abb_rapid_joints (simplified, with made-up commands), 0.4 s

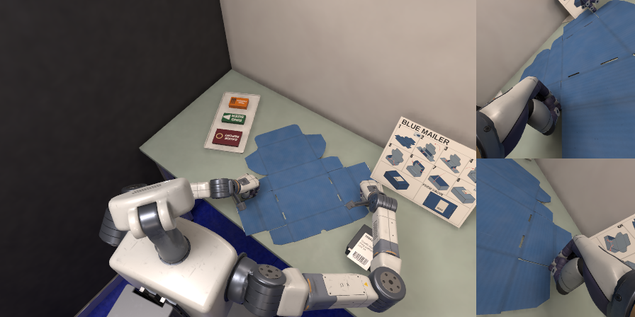R joints 46 54 -60 71 85 -33 -23, 642 -364 12, 13 5 -99, 89 44 14, 0, tips 21 43 81, 19 38 121, 6 44 74, -10 40 66, -22 39 60. L joints 34 33 -65 110 14 -60 44, 497 40 12, 14 -5 -99, -88 46 -15, 0, tips 21 -44 80, 18 -45 122, 6 -43 75, -10 -40 66, -22 -39 60. Torso joints 737. Base. Camera -153 -382 1352, 48 34 -81, 43 -89 -12
T_ROB_R: MoveAbsJ [45.7,53.7,-59.7,71.2,85.3,-32.5,-23.5], v10, fine, tool0;
T_ROB_R: g_MoveTo 0.0;
T_ROB_R: Set_thumb [20.9,42.8,80.7];
T_ROB_R: Set_index [18.9,38.3,120.8];
T_ROB_R: Set_middle [6.2,43.6,74.3];
T_ROB_R: Set_ring [-10.2,40.4,66.5];
T_ROB_R: Set_little [-22.4,38.7,59.9];
T_ROB_L: MoveAbsJ [33.7,32.7,-64.8,110.4,13.6,-60.3,44.1], v10, fine, tool0;
T_ROB_L: g_MoveTo 0.0;
T_ROB_L: Set_thumb [21.1,-44.1,80.2];
T_ROB_L: Set_index [17.9,-44.7,122.5];
T_ROB_L: Set_middle [6.3,-43.4,74.6];
T_ROB_L: Set_ring [-9.9,-40.3,66.1];
T_ROB_L: Set_little [-21.7,-39.0,59.8];
Set_torso [736.9];
Set_base [0.0,0.0,0.0];

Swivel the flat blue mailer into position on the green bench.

T_ROB_R: MoveAbsJ [45.5,52.3,-59.4,69.2,86.5,-32.1,-25.4], v20, fine, tool0;
T_ROB_R: Set_thumb [21.7,44.8,81.3];
T_ROB_R: Set_index [14.9,64.5,127.9];
T_ROB_R: Set_middle [6.0,43.9,74.7];
T_ROB_R: Set_ring [-10.2,40.4,66.4];
T_ROB_R: Set_little [-22.2,37.9,60.5];
T_ROB_L: MoveAbsJ [33.1,30.9,-65.6,109.5,12.9,-60.3,44.6], v40, fine, tool0;
T_ROB_L: Set_thumb [21.1,-44.2,80.2];
T_ROB_L: Set_index [15.4,-60.8,127.0];
T_ROB_L: Set_ring [-9.9,-40.2,66.7];
T_ROB_L: Set_little [-21.9,-38.6,60.5];
Set_torso [735.9];
Set_base [0.0,-0.1,0.0];
